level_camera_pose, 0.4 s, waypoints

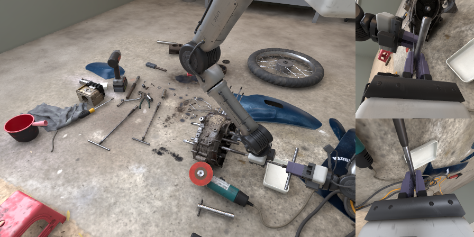R 330 665 486, 40 90 18, 46 -37 81, 9. L 409 640 432, -79 25 56, 46 84 28, 10. Base. Camera 839, 0 68 74, 100 0 0
R582666372540590518546463581009 L602660358421525556546584528010 B500500500

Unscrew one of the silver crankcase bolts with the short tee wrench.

R582666372540590517546464581000 L602660357421525555553573543000 B500499500
